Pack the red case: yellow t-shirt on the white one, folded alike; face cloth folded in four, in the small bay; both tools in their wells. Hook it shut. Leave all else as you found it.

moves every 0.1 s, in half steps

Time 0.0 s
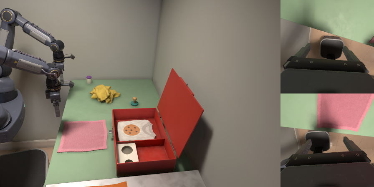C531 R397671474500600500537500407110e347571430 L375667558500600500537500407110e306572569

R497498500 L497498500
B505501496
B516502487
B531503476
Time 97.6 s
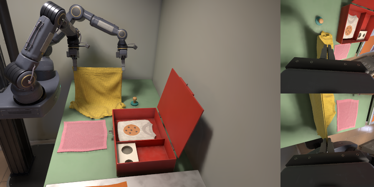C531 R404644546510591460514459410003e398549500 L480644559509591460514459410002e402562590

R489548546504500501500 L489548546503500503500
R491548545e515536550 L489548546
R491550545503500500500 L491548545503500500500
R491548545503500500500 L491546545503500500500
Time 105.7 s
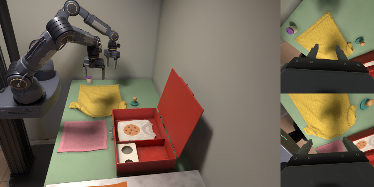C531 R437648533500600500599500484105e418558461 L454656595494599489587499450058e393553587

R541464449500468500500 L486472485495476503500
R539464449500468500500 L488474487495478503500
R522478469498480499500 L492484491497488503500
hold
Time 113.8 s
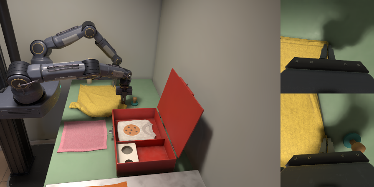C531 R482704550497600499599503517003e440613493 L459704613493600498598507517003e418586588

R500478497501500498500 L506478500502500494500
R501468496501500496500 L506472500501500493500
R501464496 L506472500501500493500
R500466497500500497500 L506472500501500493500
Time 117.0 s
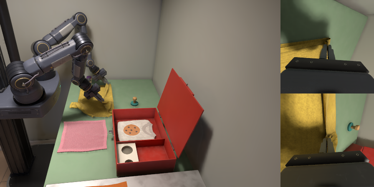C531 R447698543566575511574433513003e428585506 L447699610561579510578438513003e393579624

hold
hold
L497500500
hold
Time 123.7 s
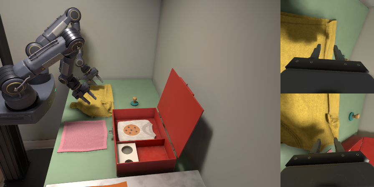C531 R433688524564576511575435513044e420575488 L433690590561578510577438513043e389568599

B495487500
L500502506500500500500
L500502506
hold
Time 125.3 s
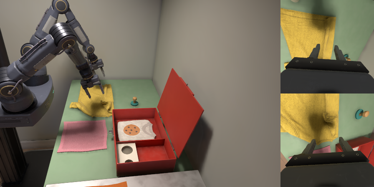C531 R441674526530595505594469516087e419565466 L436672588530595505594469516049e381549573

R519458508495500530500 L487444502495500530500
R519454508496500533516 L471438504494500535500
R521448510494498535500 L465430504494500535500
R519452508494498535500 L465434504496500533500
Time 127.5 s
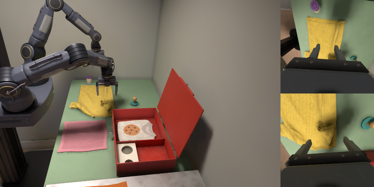C531 R455680537500600500599500517110e431589472 L429656590500600500599500517049e376544565

R525564529500500500460
R515550516501500498460
R505538504501500498460
R500532500
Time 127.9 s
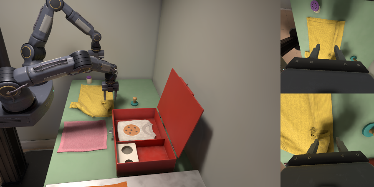C531 R460693542500600500599500516052e433599478 L429656590500600500599500517049e376544565

R498532499
R498532499
R498530499
R500518497
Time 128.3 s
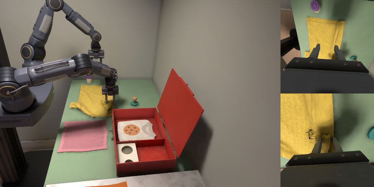C531 R460701543500600500599500517038e433603480 L429656590500600500599500517049e376544565

hold
hold
hold
R494498498500500500494
R493498496500500500490
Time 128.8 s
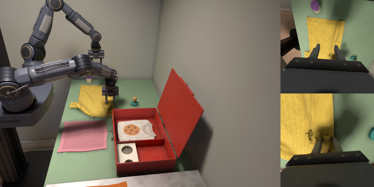C531 R460701542500600500599500516038e433603480 L429656590500600500599500517049e376544565

R491498498
R494498498500500500490
R493498499500500500494
R491500498500500500490
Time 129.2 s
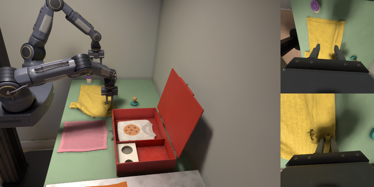C531 R459701542500600500599500516022e433603480 L429656590500600500599500517049e376544565

R491500498
R493498496500500500493
R493496496
R493498496500500500497
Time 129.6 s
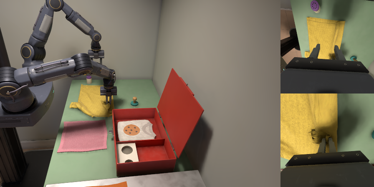C531 R457702542500600500599500517011e433602479 L429656590500600500599500517049e376544565

R494498498
R494498498
hold
hold
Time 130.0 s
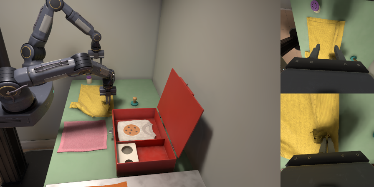C531 R456701542500600500599500517005e433601479 L429656590500600500599500517049e376544565

hold
R498498499501500498495
hold
R498498499500500500500
hold
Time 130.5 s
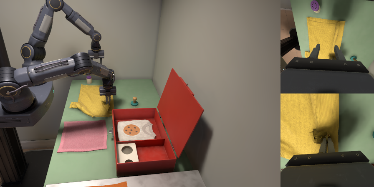C531 R456701542500600500599500517003e433601479 L429656590500600500599500517049e376544565

hold
hold
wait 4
R495494496
R491484495
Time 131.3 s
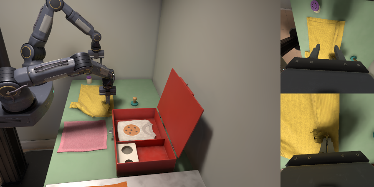C531 R456701541500600500599500517003e433601479 L429656590500600500599500517049e376544565

R488478495
R488476495
R491480495e501490490
Re502500494
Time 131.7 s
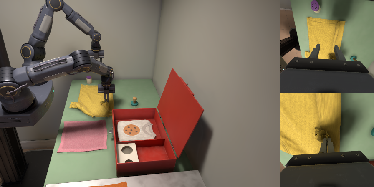C531 R454696541500600500599500517003e432597477 L429655590500600500599500517049e376544565

hold
hold
hold
R487490491501504490500
R475484484501508480500
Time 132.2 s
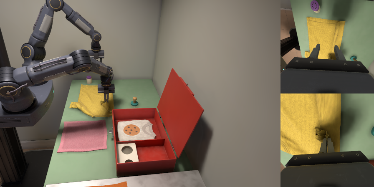C531 R453696540503600500599497515003e432595477 L429656590500600500599500517049e376544565

R469480481502508476500
R467484480504508477500
R470496480502510476500
R469510478502510473500
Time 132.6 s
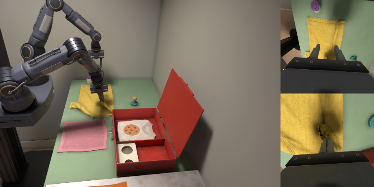C531 R447693537518598502598482510003e426582479 L429656590500600500599500517049e376544565

R467514480501510472500e459468551
R467514480502510473500
R472516484503508479500
R478518486501506483500
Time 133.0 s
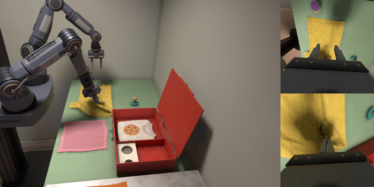C531 R440697533539592501592461503003e417576490 L429655590500600500599500517049e376544565

R481518489500506484500
R483516489500504487500
R488510492501502493500
hold
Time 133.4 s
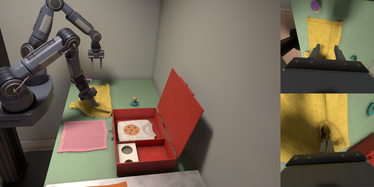C531 R437701531546589500589454500003e413578497 L429656590500600500599500517049e376544565

hold
hold
R498498499501502498510
R498498499501502498506
hold
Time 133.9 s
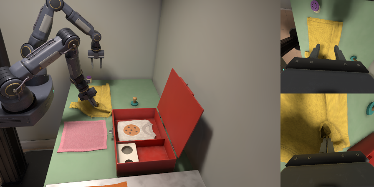C531 R437701531547588500588453499003e413578497 L429656590500600500599500517049e376544565

hold
R500500497500500500510
hold
hold
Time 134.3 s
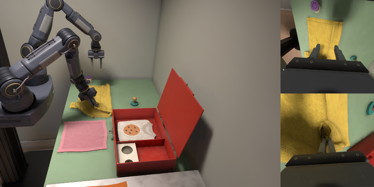C531 R437701531547588500588453499008e413578497 L429656590500600500599500517049e376544565

hold
hold
R498498499500500500497
R498498499500500500508
hold
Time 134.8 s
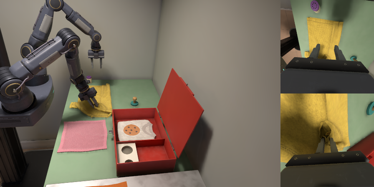C531 R437701531547588500588453499018e413578497 L429656590500600500599500517049e376544565

hold
hold
R497498497500500500505
R493496496
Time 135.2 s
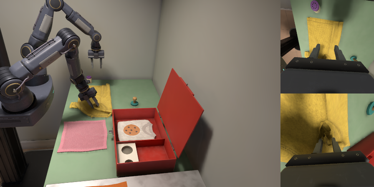C531 R437701531547588500588453499031e413578497 L429656590500600500599500517049e376544565

R487492497498500499505
R484490497
R483488496500500500507
R482476493
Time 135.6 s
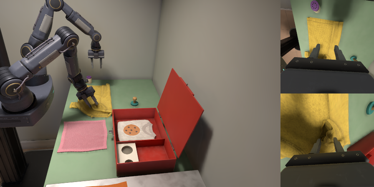C531 R434698530547588499588453499043e412576497 L429656590500600500599500517049e376544565

R481462492500500500507
R478454492
R481456492
R487472494
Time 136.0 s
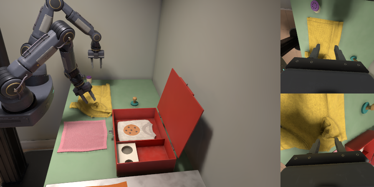C531 R430690529547588499588453500050e408569494 L429656590500600500599500517049e376544565

hold
hold
hold
R487484497500496513510 L475524508
R474470496498490527521 L454548516500500497500
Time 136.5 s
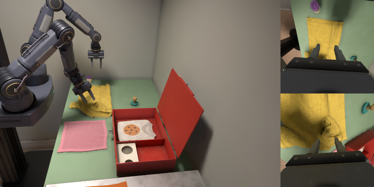C531 R428688529544590500590456501050e409567491 L428658591500600500599500517049e376544565

R470466498498488533500 L445558521501500496500
R470466498498488533531 L445558521502500494500
R470466498498488533500 L446558523502500494500
R471466497497488531521 L448558521501500496500
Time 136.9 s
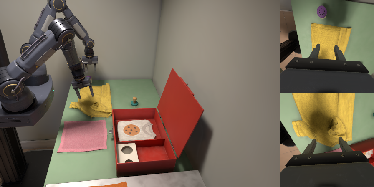C531 R423681528524597501597476508077e414564477 L417669595504600501598496517049e377547572

R470464498497488531500 L446558520501500496500
R470466498497490531500 L449554520501500496500
R481478497499494520500 L467532511
L486510504
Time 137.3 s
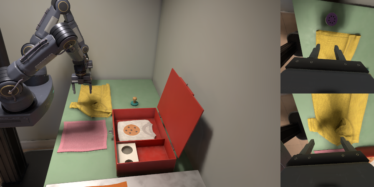C531 R417674528501600500599499517090e419566468 L407682600507600501598493517049e379551580

R497498497
hold
hold
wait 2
L498496499
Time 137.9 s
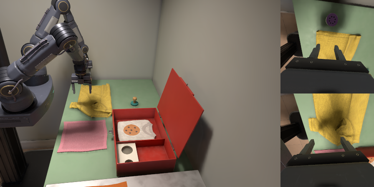C531 R417674528500600500599500517090e419566468 L406682600507600501598493517049e379551580

hold
hold
hold
R479500500501500498485 L489494501
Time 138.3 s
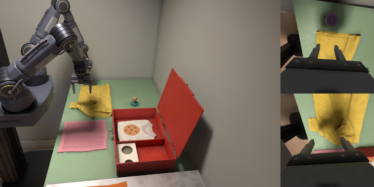C531 R417674528500600500599500517090e419566468 L406681600507600502598493517049e379550580

R456500502501500498470 L479488503500500500495
R448498503500500497500 L473486504
R449498504501500496460 L473486504499500502492
R451500502501500496460 L475488502
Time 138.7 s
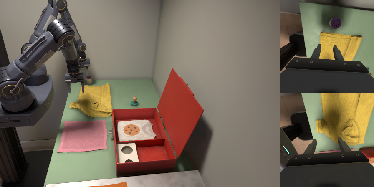C531 R407674529503600501599497517072e415562472 L402679601506600501598494517041e374548581

R449500501500500497460 L475488502499500502497
R451500502500500497473 L476486503
R453500502 L478486505
R470500501501500498500e492498512 L484492500502500501500
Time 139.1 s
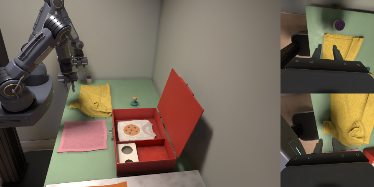C531 R397674530505600501598495517031e410560477 L397677602506600500598494517038e370546581

hold
L500498497
hold
R497500497
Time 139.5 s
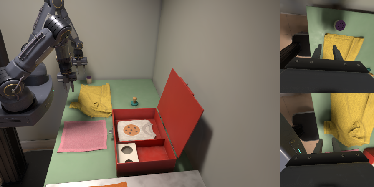C531 R396674530505600501598495517031e410560478 L396676602505600501598495517038e370546580

R497508497e500510500 L498508499e497510503
R497522497e501524498 L498522499e497526503
R498538499e502540501 L498538499e502538501
R500548497e502546504 L500548497e507546504
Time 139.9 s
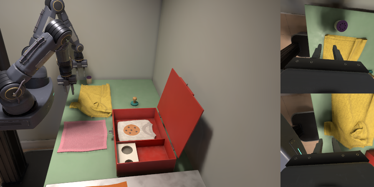C531 R395679530505600501598495517031e410565478 L396681602505600501598495517038e370551581

R500550497e500546506 L500550497e509548505
R498544499e500544503 L498544499e503544503
R498540499e500542500 L497540497e500542500
R498538499e501542498 L497538497e500542500
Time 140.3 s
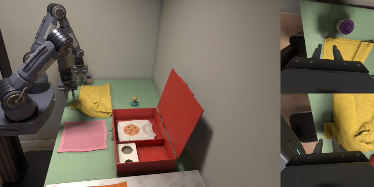C531 R396691530505600501598495517031e410574479 L396693602505600501598495517038e371561582

R498536499e501540498 L498536499e500540500
R497532497e500538497 L498532499e495536496
R498522499e498530490 L498520499e489528491
hold
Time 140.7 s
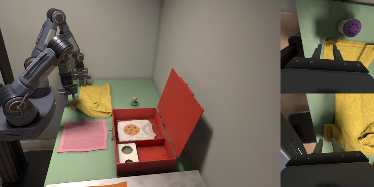C531 R395697531505600501598495517031e410582478 L396699602505600501598495517038e369568581

L500498497
hold
hold
hold
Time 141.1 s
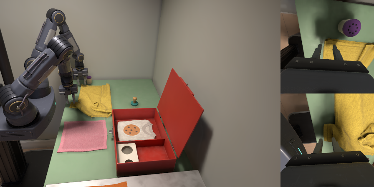C531 R396697531505600501598495517031e410582478 L396699602505600501598495517038e369568581

R497504503 L498502499
R495508509500500500503 L500506500
R494510513 L502506501
R495510512 L501506498
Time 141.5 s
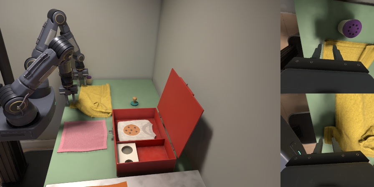C531 R395699533505600501598495517031e410584480 L396700603505600501598495517038e370569581

R496512507 L500508497
R499516502 L500512497
R498516499 L498512499
R498516499 L498512499
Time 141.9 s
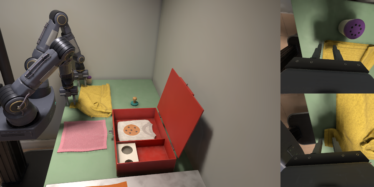C531 R395702534505600501598495517034e410586483 L397703603505600501598495517038e372571583

R498518499 L498512499
R500516497 L498512499
hold
R498502499
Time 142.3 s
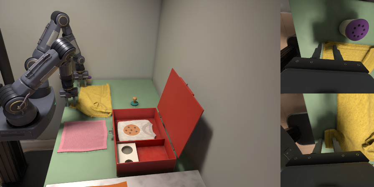C531 R395704534505600501598495517034e411587485 L397705603505600501598495517038e374572584

hold
hold
R500502497500500500496 L501500498498500499496
R501502498500500500492 L504500498498500499491
R503502500 L504500498
